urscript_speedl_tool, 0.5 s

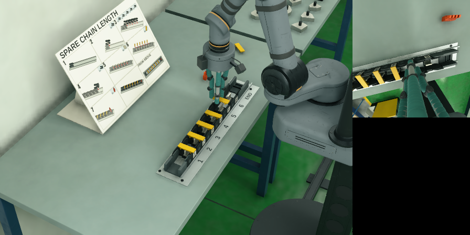R 132 1210 1450, 1 100 0, 0 0 100, 21. Base. Camera 1272, 0 67 74, 100 0 0

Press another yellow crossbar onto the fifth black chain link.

speedl(in_tool([-0.003, -0.001, 0.015, -0.03, 0.05, -0.02]), a=5)
rq_move(230)
set_base([0.000, 0.000, 0.000])
